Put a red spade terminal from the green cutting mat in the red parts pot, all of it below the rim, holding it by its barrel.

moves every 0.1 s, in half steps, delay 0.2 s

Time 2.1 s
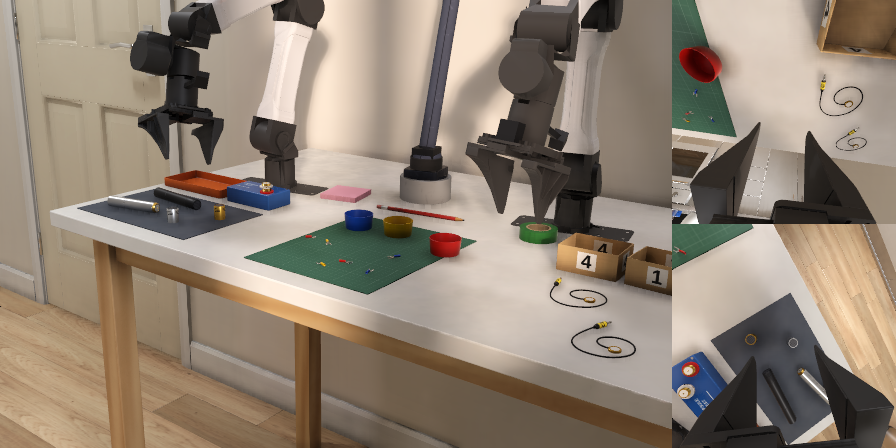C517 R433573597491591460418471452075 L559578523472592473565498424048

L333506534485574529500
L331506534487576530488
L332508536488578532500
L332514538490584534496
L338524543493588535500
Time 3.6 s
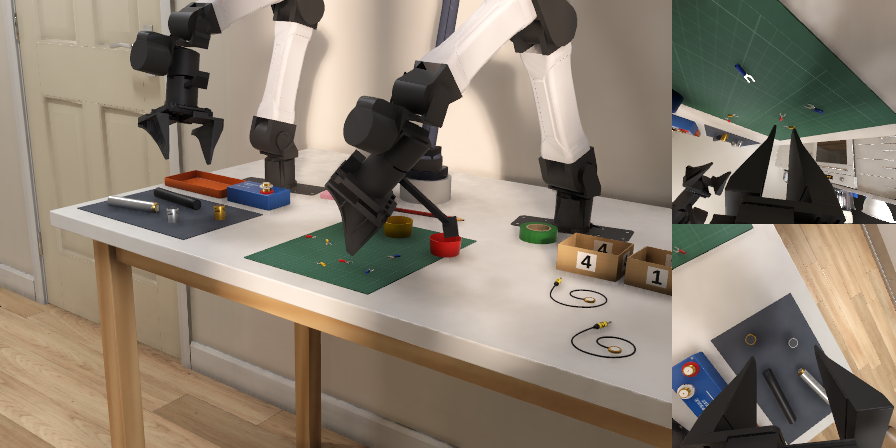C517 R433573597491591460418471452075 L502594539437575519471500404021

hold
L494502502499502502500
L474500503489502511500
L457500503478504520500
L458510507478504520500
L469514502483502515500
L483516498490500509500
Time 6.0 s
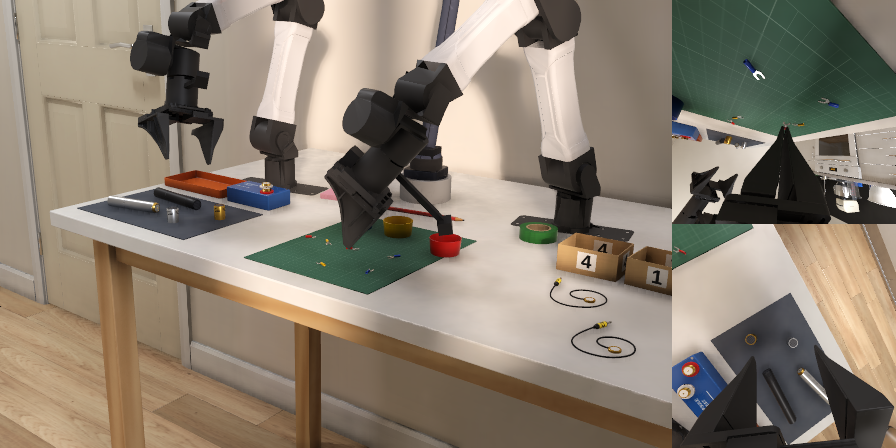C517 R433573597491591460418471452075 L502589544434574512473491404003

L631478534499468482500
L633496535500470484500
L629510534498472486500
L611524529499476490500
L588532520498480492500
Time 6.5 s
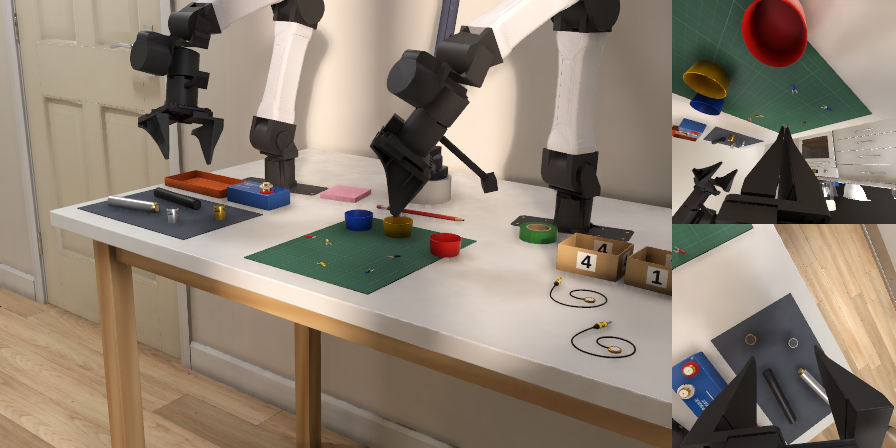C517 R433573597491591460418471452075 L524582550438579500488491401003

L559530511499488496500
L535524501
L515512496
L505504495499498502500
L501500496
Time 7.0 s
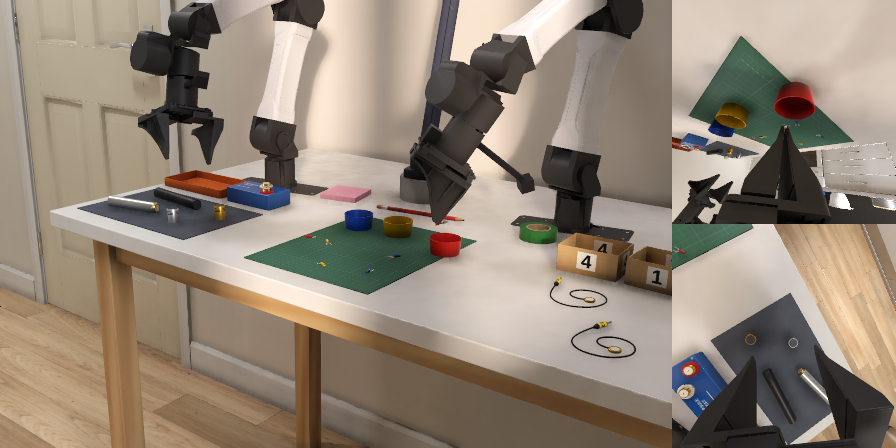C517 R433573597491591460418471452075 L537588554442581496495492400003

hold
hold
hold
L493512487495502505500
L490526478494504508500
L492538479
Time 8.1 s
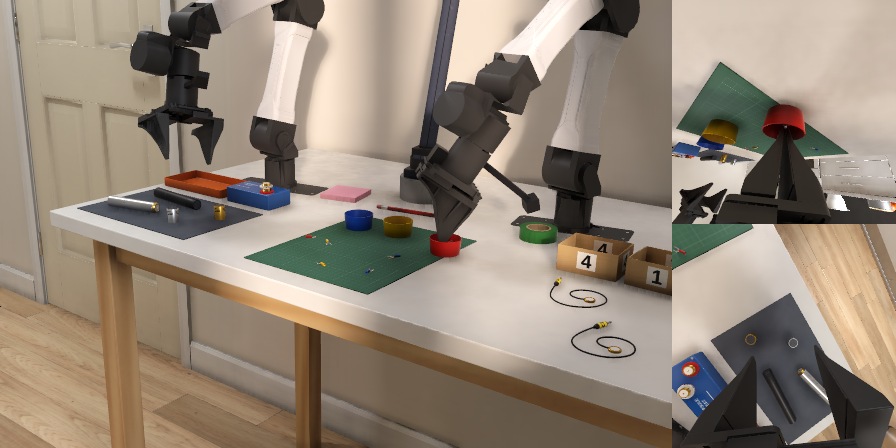C517 R433573597491591460418471452075 L538596551442581495496491400003

hold
hold
L499500502500502500510
L502500506502502499508
L506494509503502497500
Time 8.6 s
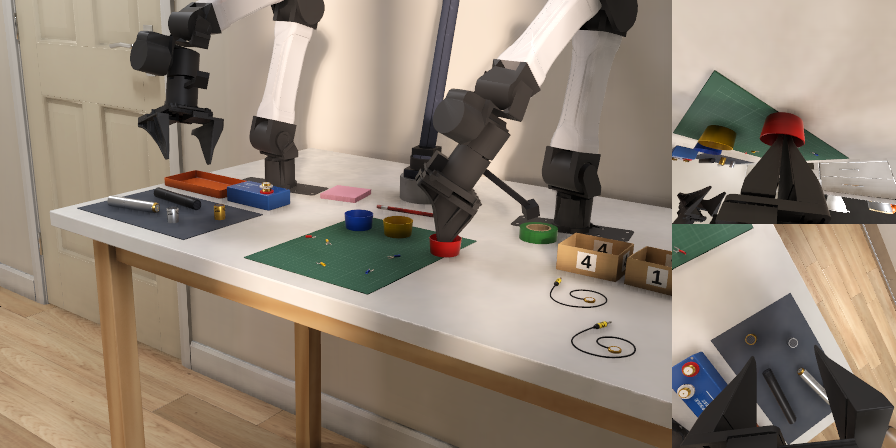C517 R433573597491591460418471452075 L538597551442581495496491400004

L516482512506502492500
L523456517508502490500
L528430520509502487540
L528406520509502487540
L524392519508502490540
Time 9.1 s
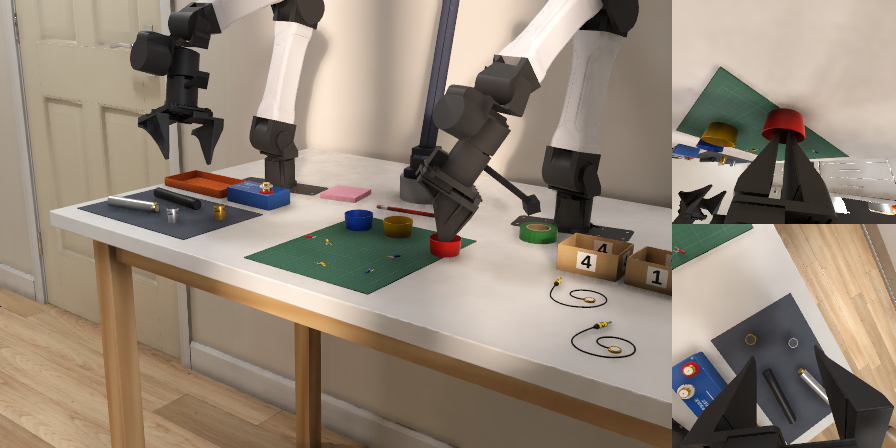C517 R433573597491591460418471452075 L538593552442582495496491400011

L511396511503502495533
L501412504500500500500
L501444504500500500500
hold
hold
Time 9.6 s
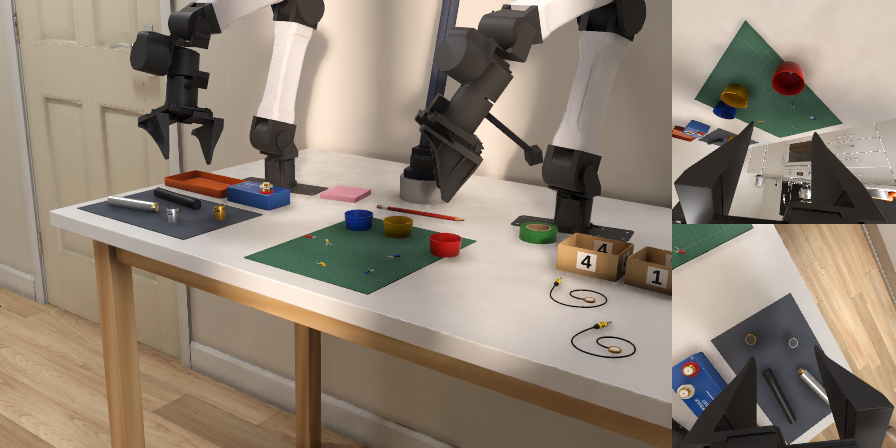C517 R433573597491591460418471452075 L537572551441580495495490401075

hold
hold
hold
L502498501
hold
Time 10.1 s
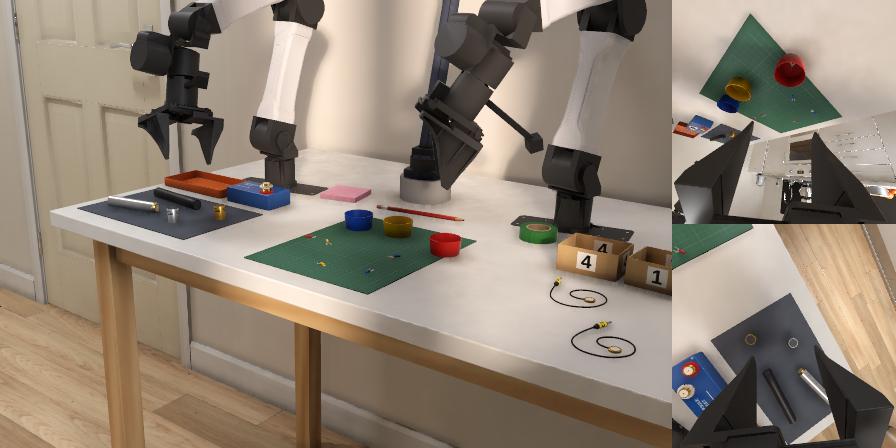C517 R433573597491591460418471452075 L538570551441581495495490401075

hold
hold
hold
hold
hold
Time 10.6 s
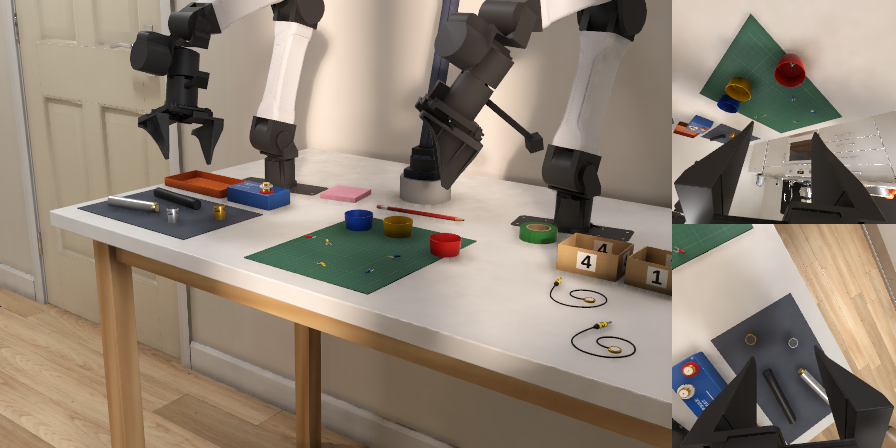C517 R433573597491591460418471452075 L538570551441581495495490401075

hold
hold
hold
hold
hold
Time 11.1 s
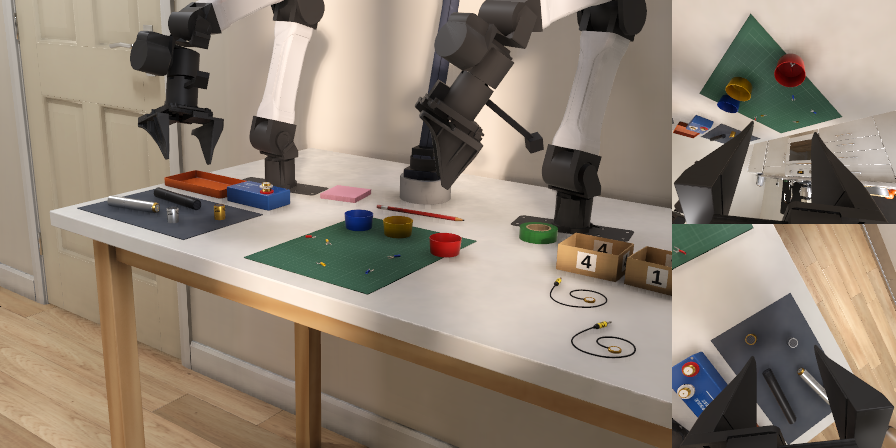C517 R433573597491591460418471452075 L538570551441581495495490401075

done
